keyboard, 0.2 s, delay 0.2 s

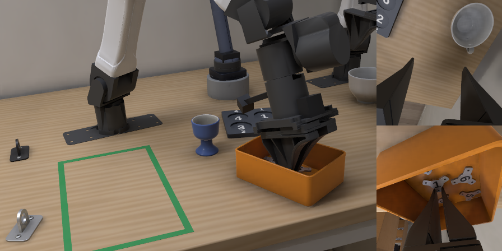R 128 360 626, 20 93 -31, 84 0 55, 8. L 330 224 876, 1 100 8, 92 -4 40, 75. Camera 1178, -3 40 92, 100 7 0

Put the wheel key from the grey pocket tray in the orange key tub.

R> x8
